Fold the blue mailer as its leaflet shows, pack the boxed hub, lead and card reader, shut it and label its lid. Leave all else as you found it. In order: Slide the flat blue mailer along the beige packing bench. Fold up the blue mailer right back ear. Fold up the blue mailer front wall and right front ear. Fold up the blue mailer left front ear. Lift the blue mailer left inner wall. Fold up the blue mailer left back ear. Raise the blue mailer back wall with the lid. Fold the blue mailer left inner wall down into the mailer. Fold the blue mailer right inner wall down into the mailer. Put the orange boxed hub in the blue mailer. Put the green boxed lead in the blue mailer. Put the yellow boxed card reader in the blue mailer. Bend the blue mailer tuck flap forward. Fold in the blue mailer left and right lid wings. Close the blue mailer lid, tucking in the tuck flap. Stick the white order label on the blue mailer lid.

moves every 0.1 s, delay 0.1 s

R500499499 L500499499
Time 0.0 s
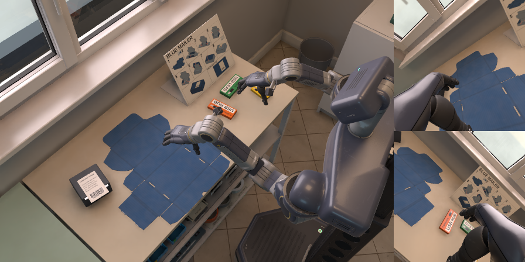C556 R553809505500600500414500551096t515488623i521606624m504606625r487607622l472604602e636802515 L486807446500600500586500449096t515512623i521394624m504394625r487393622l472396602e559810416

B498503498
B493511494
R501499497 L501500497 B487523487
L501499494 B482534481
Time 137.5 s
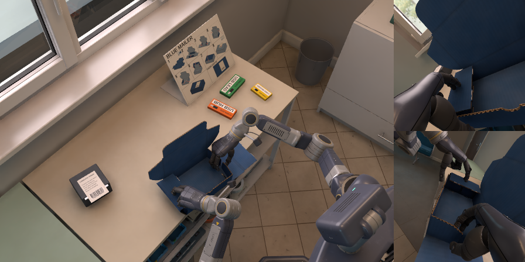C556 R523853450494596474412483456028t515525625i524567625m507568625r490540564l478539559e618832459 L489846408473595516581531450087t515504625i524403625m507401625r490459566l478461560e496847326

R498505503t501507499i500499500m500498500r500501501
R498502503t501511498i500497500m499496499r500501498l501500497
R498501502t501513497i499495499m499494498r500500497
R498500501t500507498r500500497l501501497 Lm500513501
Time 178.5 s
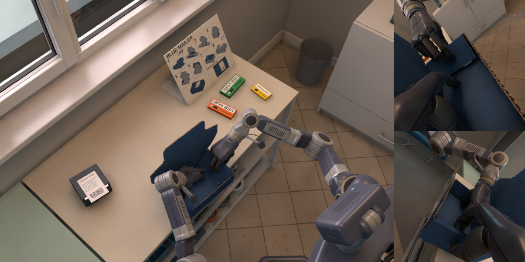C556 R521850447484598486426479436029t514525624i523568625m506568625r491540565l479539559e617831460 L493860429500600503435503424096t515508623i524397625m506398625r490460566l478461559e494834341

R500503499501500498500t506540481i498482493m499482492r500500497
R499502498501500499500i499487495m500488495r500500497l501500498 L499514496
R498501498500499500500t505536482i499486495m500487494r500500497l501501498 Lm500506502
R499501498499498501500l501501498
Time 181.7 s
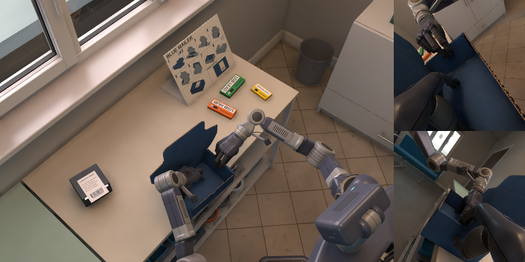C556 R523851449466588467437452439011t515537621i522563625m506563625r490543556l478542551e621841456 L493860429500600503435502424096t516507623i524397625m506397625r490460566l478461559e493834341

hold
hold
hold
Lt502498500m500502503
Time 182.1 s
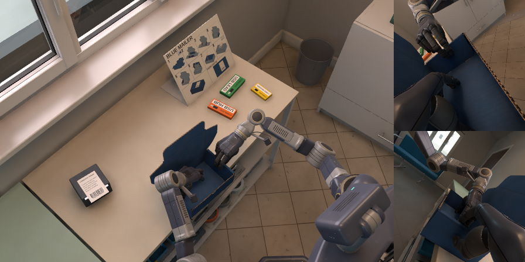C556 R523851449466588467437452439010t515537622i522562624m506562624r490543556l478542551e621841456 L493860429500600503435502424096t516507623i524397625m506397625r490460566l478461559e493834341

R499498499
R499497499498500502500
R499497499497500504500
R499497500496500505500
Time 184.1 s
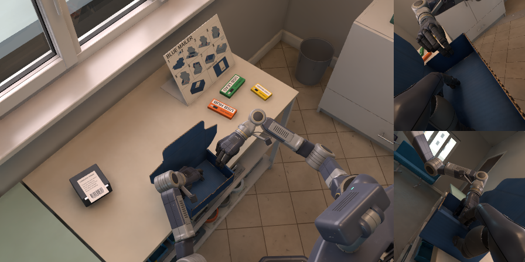C556 R523850449465587465437450440006t514537623i523558624m506558623r490543556l478542551e621842455 L493860429500600503435502424096t516507623i524397625m506397625r490460566l478461559e493834341

R498499498511500489500t497515495i499495498m500494497
R497500497511500489500t497514495i500496498
R497502497511500488500t497513495m499495497e492477509
R498504498509500491500t497512495i500497499m499496498
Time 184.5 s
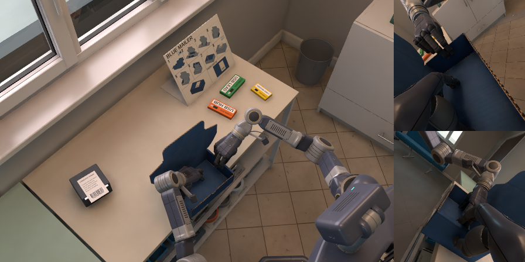C556 R523850449478595479431469434006t514537623i523557624m506557623r490543556l478542551e619836458 L493860429500600503435502424096t516507623i524397625m506397625r490460566l478461559e493834341

R499507499505500495500i500498499
R499510500t498511496m500497499
R499512500 Lt503499500m500502502
R498514500501500499500t498509497
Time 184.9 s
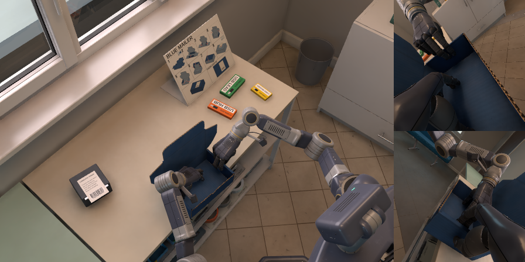C556 R523851449484597485430477432005t513538622i524558624m506558623r490543556l478542551e618831460 L493860429500600503435502424096t516507623i524397625m506397625r490460566l478461559e494834341

R498515500501500498500 Lm501502502
R498514500t500508497
Rt505511496i499497499m500498499
hold
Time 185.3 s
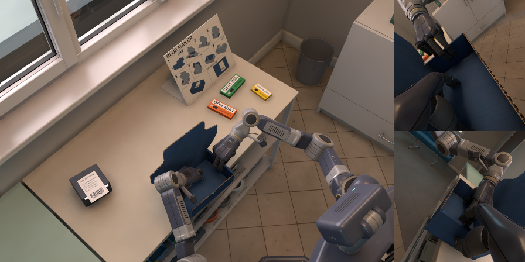C556 R523852449483598486430478432006t512537622i524558624m506558623r490543555l478542550e618832459 L493860429500600503435502424096t516507623i524397625m506397625r490460566l478461559e494834341

Rt504511497
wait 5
Lm501502503
hold
Lt503499501
Lm501502502
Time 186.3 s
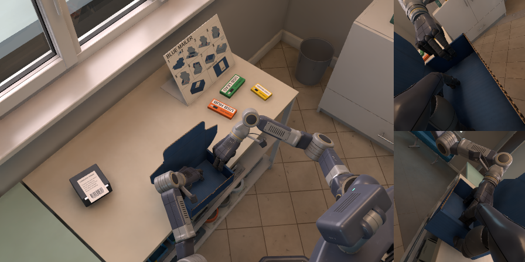C556 R523852449483598486430478432006t513538622i524558624m506558623r490543555l478542550e618832459 L493860429500600503435503424096t516507623i524397625m506397626r490460566l478461559e494834341

hold
hold
R498511499501500496500t504514495i499495499m500496499 L505498490t502498500i500501500m501503501
R498508499502500494500t504520492i498492498m499493497 L509482482t501497502i500504500m501503500
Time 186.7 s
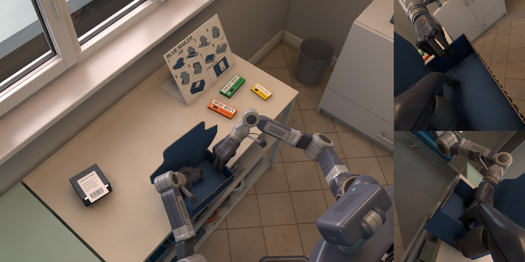C556 R523852449483598487430479432006t513538622i524558624m506558623r490543555l478542550e618832459 L493860428500600503435502424095t517507623i524397625m505396626r490460566l478461559e494834341

R499506499503500493500t504521491i498492497 L508467485t498499501m500502499
R500503499503500494500t504521491i498490496m499491496 L504461491t497497501i500505500m499501499e492479501
R500501499503500494500t504521491i499489496 L502462495t498498500m500502499
R499499501503500495500 L500463496t499496499i500505500m500503499
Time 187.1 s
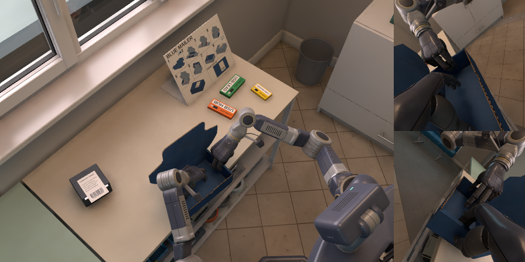C556 R522852449490599491429487431004t514539622i523559624m505558623r490543556l478542550e616829460 L496846423499600500435499424087t515503625i523403625m506400626r490460566l478461559e491830339

R490499509502499497500m500490496 L498464494501497499500m500504500
R480499518501498499500 L494466490502493499500t500497500i500505500m500505500
R476500521501498500500 L486475483503490498500t500496500m500505500
R477500520501498500500e469481494 L480484477504487497500t500494500i500505500m500505500
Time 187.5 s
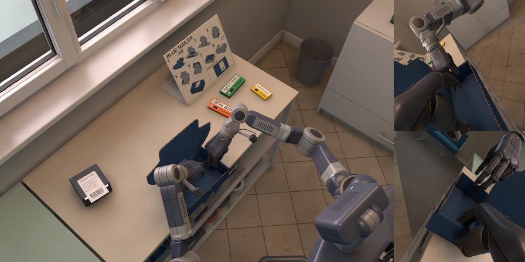C556 R517852454494600493430491429004t513539622i524558624m506558624r490543556l478542550e608824460 L494831420500600502440501420078t515500624i523408625m506406625r490460566l478461559e489823339

R479500518500498500500 L476491473505486497500m500505500e494509470
R482499516 L475494472505486498500t500495500i500505500m500505500e496511468
R487500513501499500500 L475496472505486498500m500505500e498511470
R491500509501499500500 L475496473505486498500t500497500i500502500m500501500e500511472
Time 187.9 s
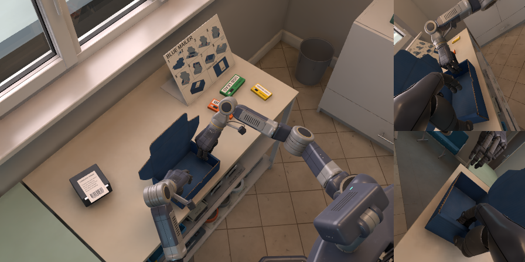C556 R507852463494600493432491427004t513539622i524558624m506559624r490543556l478542550e593815455 L482827407503599511461511408064t515492624i523414625m506413625r490460566l478461559e486827323

R496499504 L475496473505486497500t500487499i500506500m500505499r500500498l501500499e501511474
Rt505520492i498491497m500491496 L478497475504487497500t500498500i500501500m500501500r501500500l501500500
R502498500t504516494i498493498m500493497 L487498485502492499500t501488499i500507499m500508499r500500499l500500499
Rt503511496i499495498m500495498 Lt500503500i501500500m500503500r500500501l500500501
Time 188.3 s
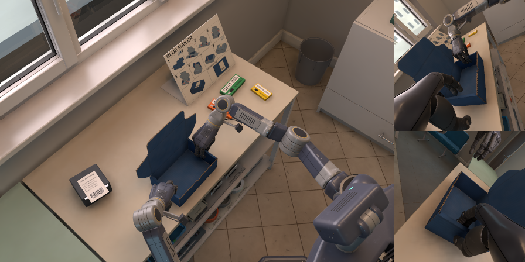C556 R506851464494600493433491427004t513539623i524558624m507559624r490543556l478542550e590814454 L473826398504598517479518404053t515485624i523419625m506417625r490460565l479461559e487831314

R501498500t501504498i500498499m499498499
R501498499t500500499i501500500m499500500 L501500500i500498501m500499501
Rt500499500i500502500m500501500
R502498499i500501500m500501500
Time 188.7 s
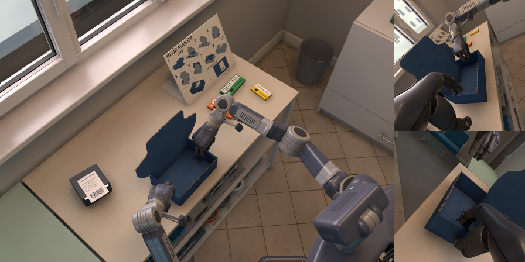C556 R506851464494600493433491427008t513536623i524559624m506560624r490543556l478542550e590813454 L472826398504599517479517404055t515488624i524418626m506418625r490460566l479461560e487831314

R502498500t500499500i500502500m500502500
R501494500t500496500i500504500m500505500
R501478499t501489501i500509501m500509501r500499502l500499501
R503462499500501500500t502492501i500505501m500505501r500498506l501498505
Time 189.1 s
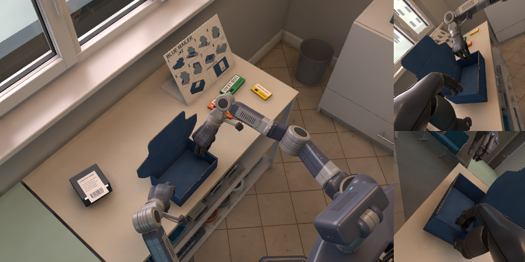C556 R506847464494600493432491427018t513532623i524564625m506565625r490543556l478542551e590811454 L472826398504599517478517404055t515488624i524418626m506418626r490460566l479461560e487831314

R509460498500506501500t502491501i500507500m500506500r500498504l500498504
R516467497499512502500t501495501i500504500m500503500r500498506l501499506
R524477497498516502500t500494500i500506500m500505500r500499505e542509518
R529484496498517503500t500496500l501500504e549511517
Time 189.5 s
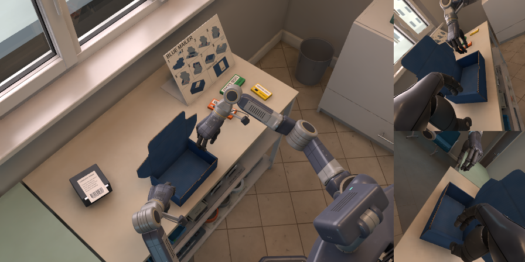C556 R511832463491599494422489438033t515523624i524571625m506571625r490540564l479539557e602810460 L472826398504599517478517404055t515488624i524418626m506418626r490460566l479461560e487831314

R532489495498518503500t500495500i500505500m500504500r500500502l500500502
R533490495498518503500t500496500m500504500
R533490494498517503500t500496500i499504500m500504500r500500501
R530491494498516502500
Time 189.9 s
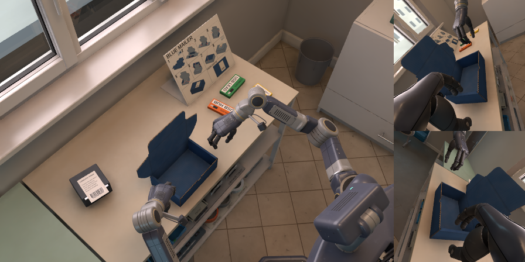C556 R523828462486599495410485459043t515518624i524576625m506576625r490540565l478539559e618814464 L473826398504599517478517404055t515488624i524418626m506418626r490460566l479461560e487831314

R519494496498510501500
hold
hold
hold
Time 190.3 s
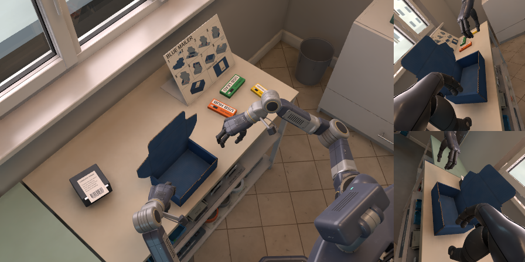C556 R530826461483598494406482471046t515516624i523578625m506578625r490540566l478539559e629817465 L472826398504599517478517404055t515488624i524418626m506418626r490460566l479461560e487831314

hold
hold
R502498499
L501499500
hold
